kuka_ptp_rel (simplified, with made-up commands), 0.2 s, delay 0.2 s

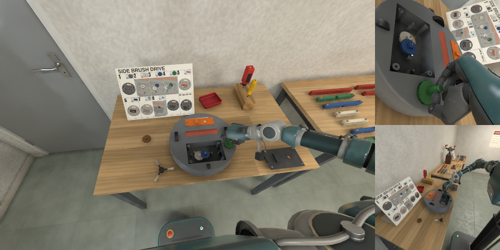R joints 46 79 -80 109 94 -22 -48, 443 -266 879, 20 -3 -98, 50 86 8, 4, tips 17 32 106, 18 58 108, 6 43 74, -10 40 66, -22 39 59. Torso joints 779. Base. Camera 125 -16 1491, 58 -8 -81, -14 -99 0

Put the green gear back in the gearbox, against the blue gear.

GRIP(0.0)
SET_thumb({thumb_x 0.1, thumb_y 1.8, thumb_z -0.3})
SET_index({index_x 1.0, index_y -1.9, index_z -0.5})
SET_middle({middle_x 0.0, middle_y 0.1, middle_z -1.1})
SET_ring({ring_x 0.0, ring_y 0.5, ring_z -1.1})
